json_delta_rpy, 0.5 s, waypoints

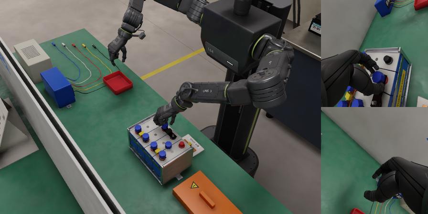R 465 -285 268, 0 0 -100, 100 1 0, 21, tips 13 16 105, 13 62 105, 5 36 62, -8 34 56, -18 33 50. L 458 48 159, -1 3 -100, -77 64 3, 32, tips 12 -17 104, 20 -61 105, 5 -61 106, -8 -33 55, -18 -33 49. Base. Camera 959 684 1055, -42 -57 -71, -80 60 0

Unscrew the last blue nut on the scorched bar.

{"right": {"position": {"x": 0.2, "y": -0.9, "z": -0.1}, "thumb": {"thumb_x": -0.1, "thumb_y": 0.2, "thumb_z": 0.0}, "index": {"index_x": 0.6, "index_y": 0.1, "index_z": 0.3}, "middle": {"middle_x": -0.1, "middle_y": 0.1, "middle_z": -0.6}, "ring": {"ring_x": -0.1, "ring_y": 0.1, "ring_z": 0.3}, "little": {"little_x": 0.2, "little_y": 0.0, "little_z": 0.1}}, "left": {"position": {"x": 4.1, "y": -0.8, "z": 2.5}, "rotation": {"roll": -1.3, "pitch": -1.1, "yaw": -44.0}, "thumb": {"thumb_x": -0.7, "thumb_y": 0.2, "thumb_z": 0.1}, "index": {"index_x": 0.0, "index_y": 0.5, "index_z": 0.0}, "middle": {"middle_x": 0.0, "middle_y": -0.1, "middle_z": 0.0}, "ring": {"ring_x": -0.1, "ring_y": -0.1, "ring_z": -0.2}, "little": {"little_x": 0.0, "little_y": 0.0, "little_z": 1.0}}, "base": {"forward": -0.1, "left": 0.2, "turn_left": 0.0}}
